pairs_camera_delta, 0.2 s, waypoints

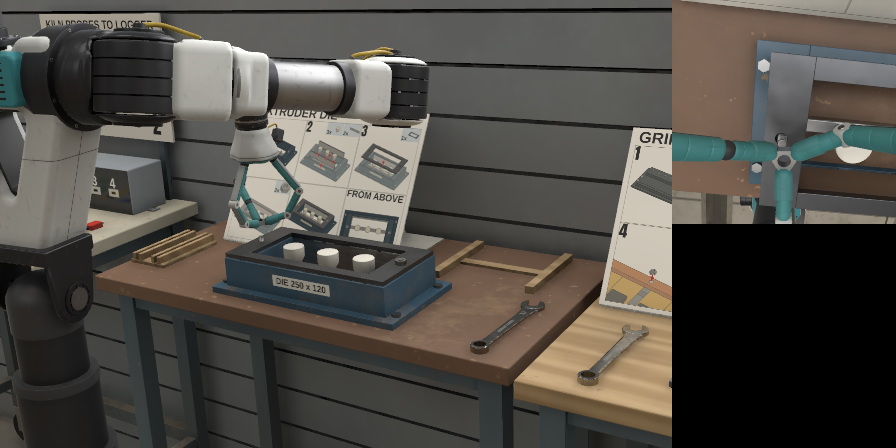R -137 21 1729, 6 95 30, 52 23 -82, 13, tips 0 -13 167, 11 6 167, -11 6 167. Base. Camera 1467, -6 -95 -30

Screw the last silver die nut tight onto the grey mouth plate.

position x=+0 y=+5 z=+2 rotation rx=-0.3 ry=+0.1 rz=+0.2 grip=-13 thumb thumb_x=+0 thumb_y=+3 thumb_z=-2 index index_x=-4 index_y=-3 index_z=-2 middle middle_x=+4 middle_y=-2 middle_z=-2 | base forward=+0 left=+0 turn_left=+0.0
